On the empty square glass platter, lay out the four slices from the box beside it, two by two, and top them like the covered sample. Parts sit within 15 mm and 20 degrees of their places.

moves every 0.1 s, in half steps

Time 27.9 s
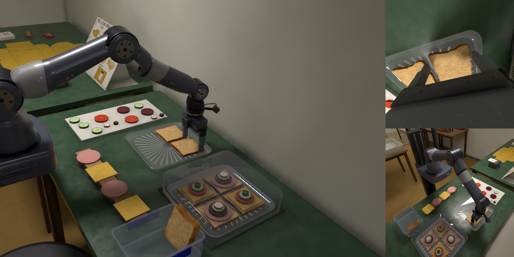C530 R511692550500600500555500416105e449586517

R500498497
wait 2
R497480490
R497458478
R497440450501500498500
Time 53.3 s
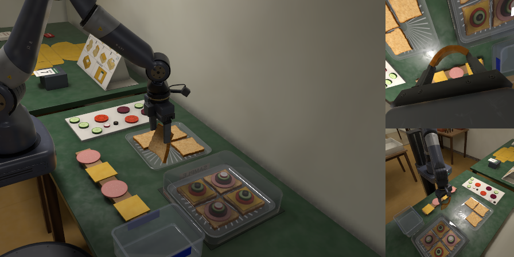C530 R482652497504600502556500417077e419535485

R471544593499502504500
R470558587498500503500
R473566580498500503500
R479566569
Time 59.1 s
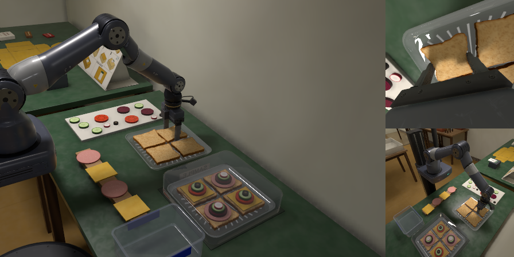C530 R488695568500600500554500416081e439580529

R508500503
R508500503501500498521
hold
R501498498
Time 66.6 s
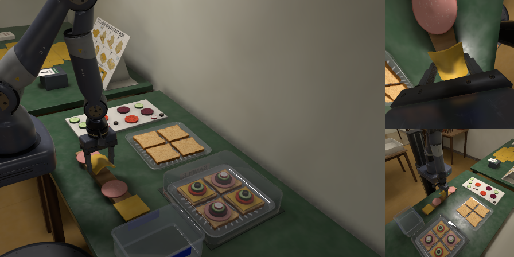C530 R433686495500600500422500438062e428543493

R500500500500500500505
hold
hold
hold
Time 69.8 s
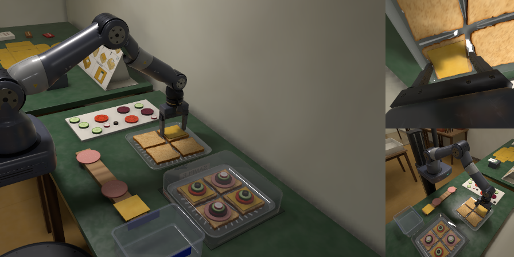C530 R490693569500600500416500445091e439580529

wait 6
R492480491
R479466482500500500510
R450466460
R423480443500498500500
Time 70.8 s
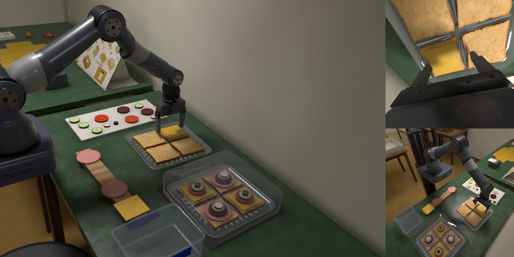C530 R485688565500600500416500445101e436571527

R410488433500496500500
R407492431500496500500
R405494430500496500500
R407494431
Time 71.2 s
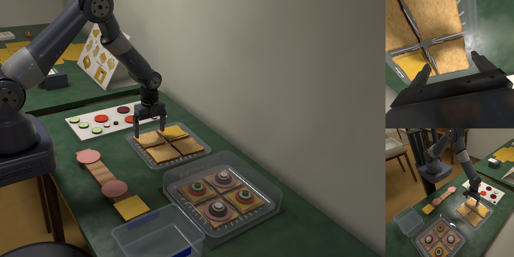C530 R465686551501600500418501443101e428557522

R406494428499496502500
R408494429499496502500
R407496431499496502500
R407496431
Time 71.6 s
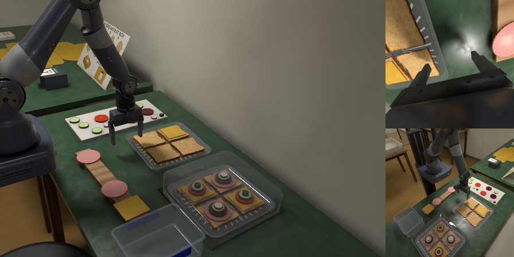C530 R445685536500600500420500441101e422547517

R408496432500498500500
R408494432500496500500
R413494436
R421496439499498502500
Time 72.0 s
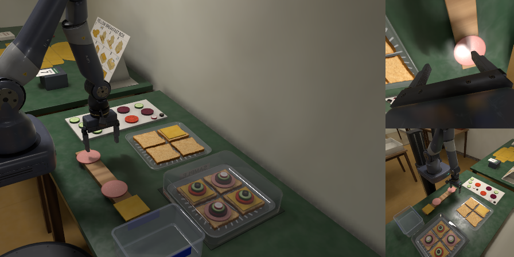C530 R425684522501600500421501439101e416542514

R443498455499498502500
R463498473
R482498487
hold
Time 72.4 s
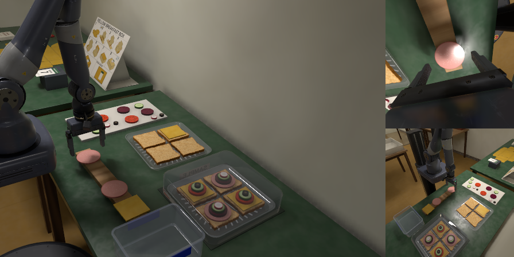C530 R416684515500600500421500438101e415541513

hold
hold
hold
hold
R501502498
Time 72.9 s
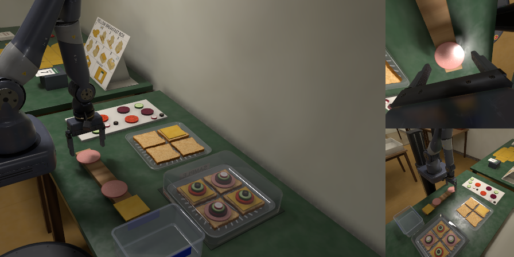C530 R416684515500600500421500438101e415541513

hold
hold
hold
R500516500
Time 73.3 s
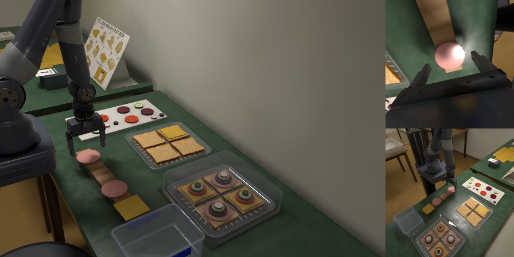C530 R417684515500600500421500438101e415541513

R500534500
R500542500
R500538500
R500524500
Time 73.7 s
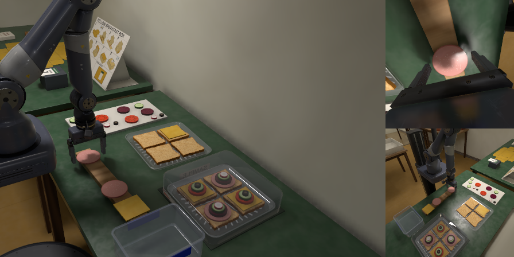C530 R417693515500600500421499438101e422549519

hold
R498498499501502498500
R498498499500502500478
R500500497500500500500
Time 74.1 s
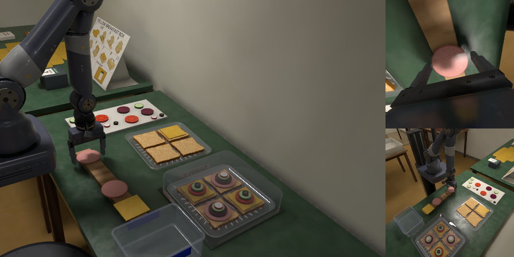C530 R417693516500600500421500439094e423550520

R501500498
hold
R500498500500500500497
hold
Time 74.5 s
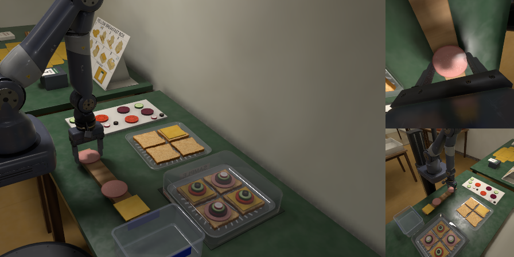C530 R417693516500600500421500439078e423550520

R498500499500500500490
R498504499500500500490
R500506497
hold
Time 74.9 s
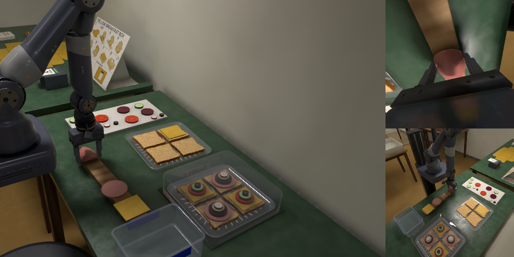C530 R417694515500600500421500439068e424551520

R500496500
R500480500
R498464499
R500462497500500500503
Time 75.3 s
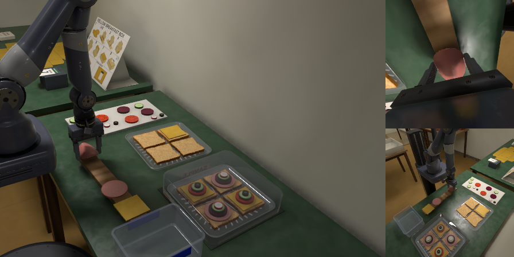C530 R417689516500600500421500439068e421547518

R500468497
R498482499
R500492500500500500497
hold
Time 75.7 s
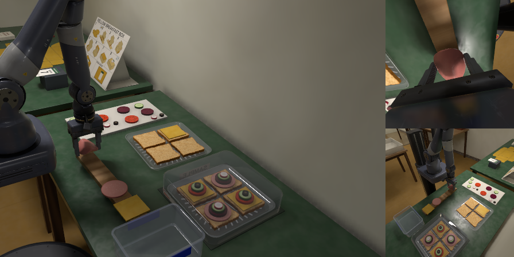C530 R417686516500600500421500439068e417543515

hold
hold
hold
hold
hold
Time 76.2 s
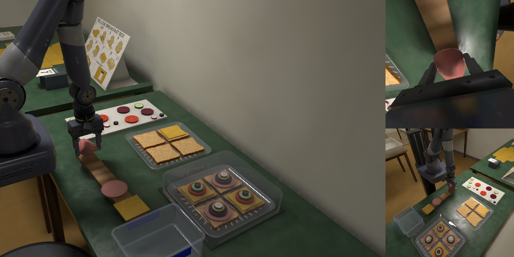C530 R417686516500600500421500439068e417543515

hold
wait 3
R519500504
R542498514
R569498524
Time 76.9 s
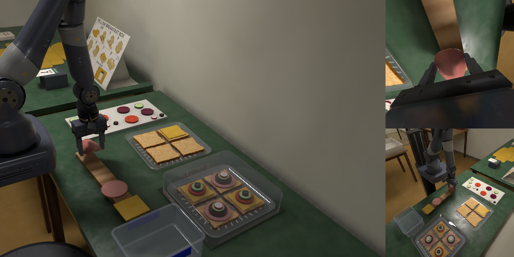C530 R420686516500600500421500439068e418543514

R592498531
R604498535
R604498535
R605500536
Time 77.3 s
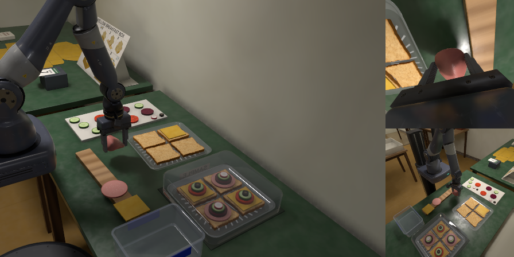C530 R439685523500600500421499439068e423545511

R605502536
R605504536
R604504535
R605502536
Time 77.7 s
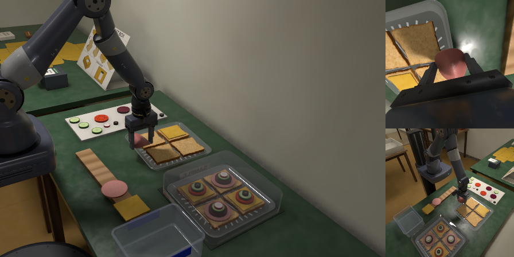C530 R465686532499600499421499439068e431553512

R605502536
R604502535
R604502535
R601504532
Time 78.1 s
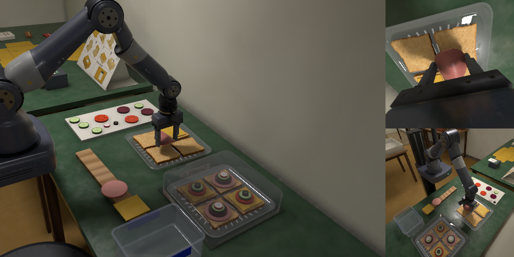C530 R488687540499600499421499439068e440564514

R590506530
R569510524
R547516517
R526522509
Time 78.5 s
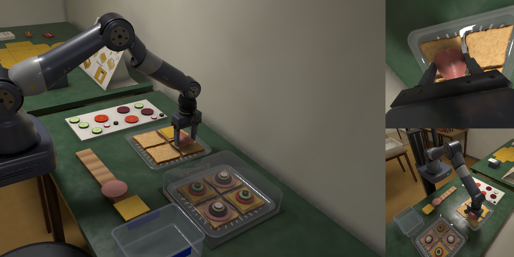C530 R504689545499600499421499439068e446577515

R510522503501500498526
R503514500
hold
hold
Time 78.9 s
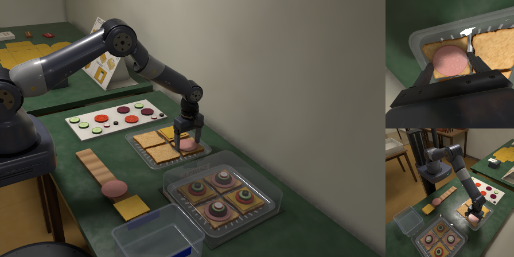C530 R505693546500600500421500439091e447580516

hold
hold
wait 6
R493480492
R486464482500500500515
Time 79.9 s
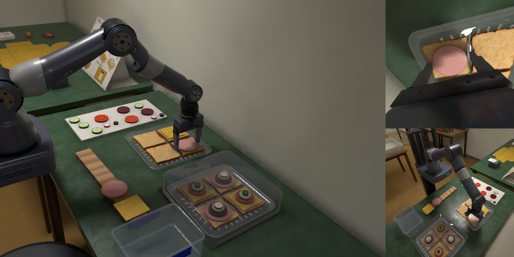C530 R505692545500600500421500439094e447579515

R468456456
R447462433
R437466421
R435472417
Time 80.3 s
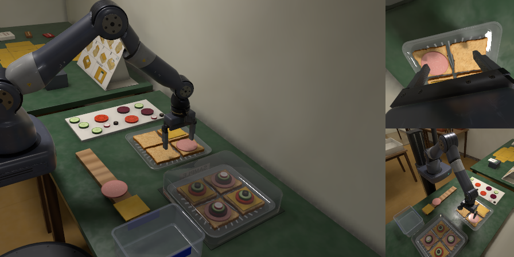C530 R495683533500600500421500439109e442564509

R434474414
R435472417
R435470417
R435468417
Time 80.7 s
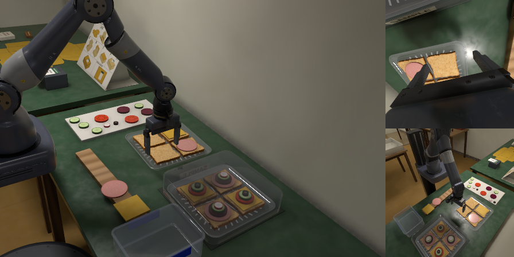C530 R481678515500600500421500439109e434550499

R435472417
R435478417
R433490416
R435504417500498500500
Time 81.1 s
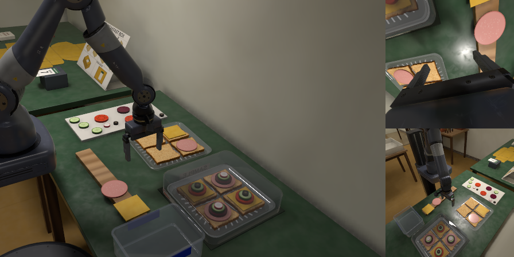C530 R467673497500600500421500439109e426541488

R436520418
R438530419
R444538428499500502500
R451538439
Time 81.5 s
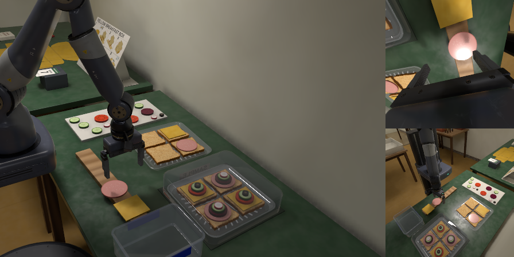C530 R454679480500600500422500438109e427541479

R465530457
R480518473
R490508487
hold
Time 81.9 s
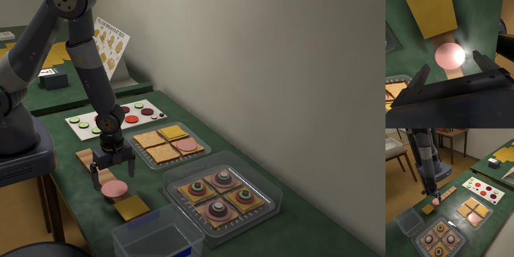C530 R449684473500600500422500438109e430543474

hold
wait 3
R500500500
hold
hold
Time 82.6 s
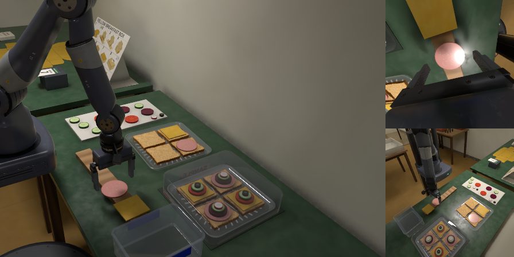C530 R449684473500600500422500438109e430543474

R500518503500502500500
R502534507
R504542505
R502540501
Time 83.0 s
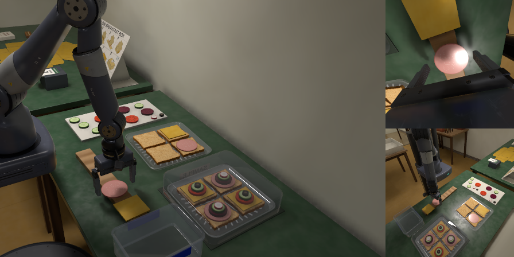C530 R449691474500600500421500439109e435548474

R498526499
hold
hold
R499498502500500500470
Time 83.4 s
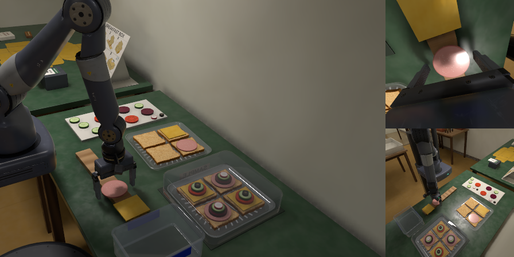C530 R449693474500600500421500439109e438551474

hold
hold
hold
hold
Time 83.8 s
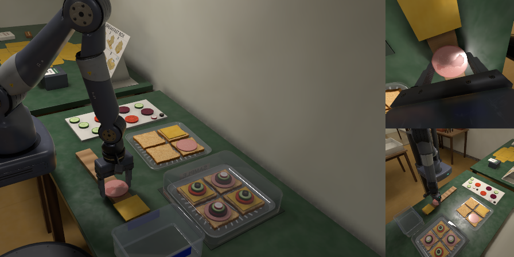C530 R449693474500600500421500439079e438551474

hold
R498500499500500500490
R498504499
R500506500
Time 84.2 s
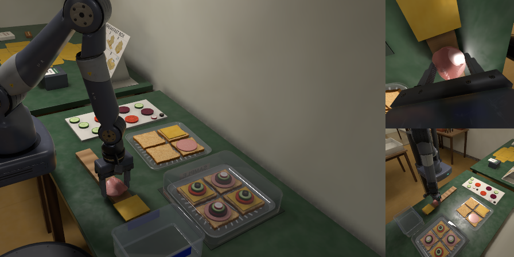C530 R449694474500600500421500439069e438551474

hold
R500498500
R498480499
R498464499
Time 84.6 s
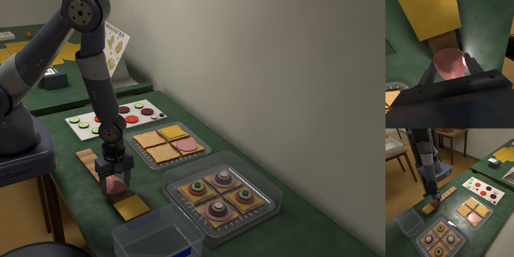C530 R449692474500600500421500439069e437551474

R498460499
R497468500
R499482502
hold
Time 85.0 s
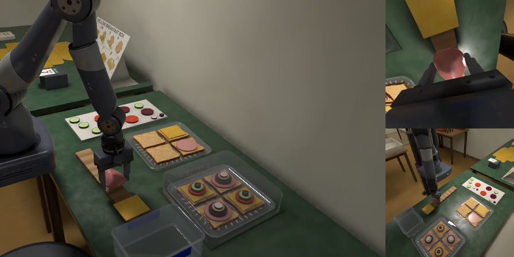C530 R449686474500600500421500439069e432545474

hold
hold
hold
hold
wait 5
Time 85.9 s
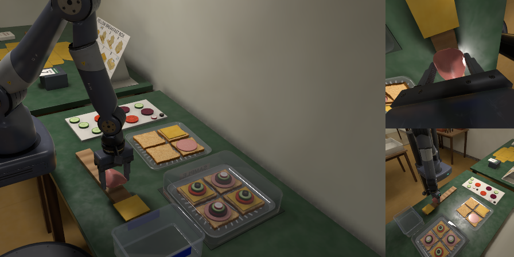C530 R449686474500600500421500439069e432545474

R504498518
R509496542
R515496574
R518496596
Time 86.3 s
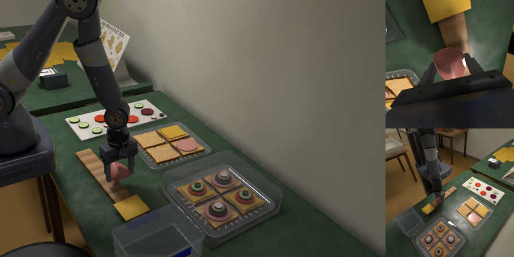C530 R452686486500600500421499439069e432545481

R523498607
R522500608
R522502608
R523502609
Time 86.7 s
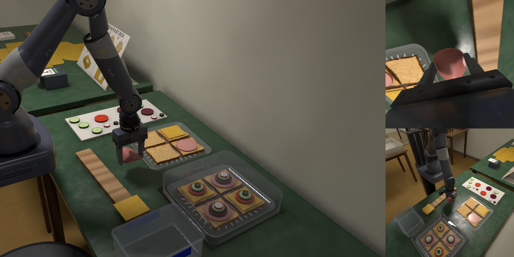C530 R456686507500600499421499439069e431547498

R523500607
R523502607
R525502608
R521504605
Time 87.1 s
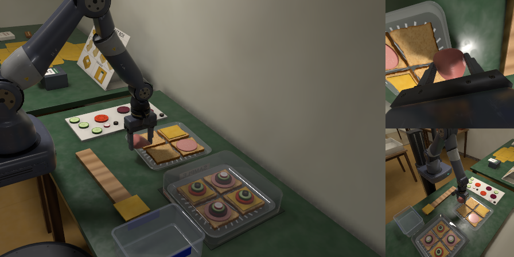C530 R462686533500600499421499439069e430552511

R520504600
R521504595
R516510572
R509518549
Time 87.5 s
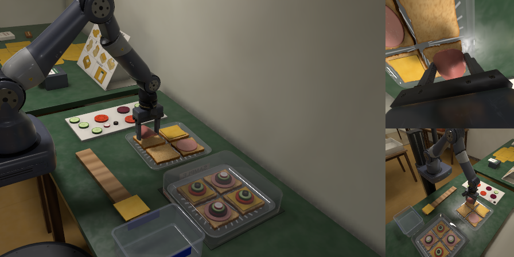C530 R466689551499600499421499439069e430559522

R504524525
R503524510501500498524
R500514500
hold
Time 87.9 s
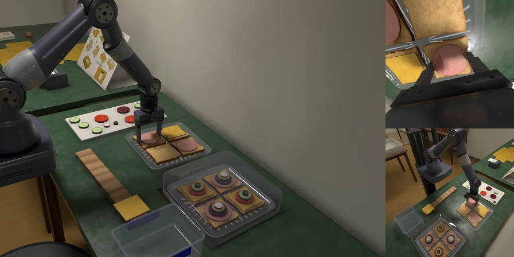C530 R467693554500600500421500439087e431563525

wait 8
R500498497
hold
hold
hold
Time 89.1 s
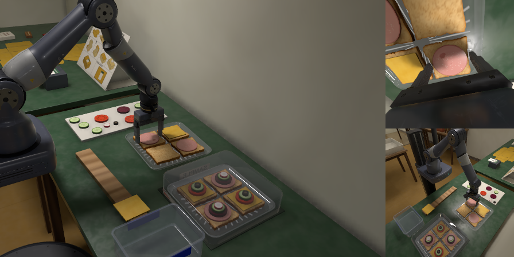C530 R467693554500600500421500439093e431563525

R498480489
R499462474500500500508
R499456442
R499462407
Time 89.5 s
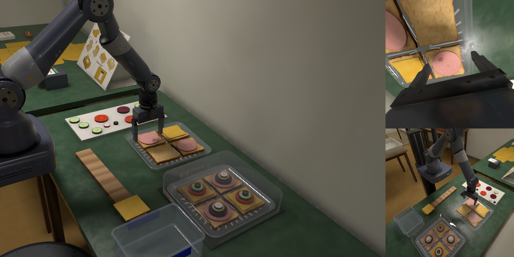C530 R467686545500600500421500438101e430557520

R499468390
R498472389
R498472389
R499472387
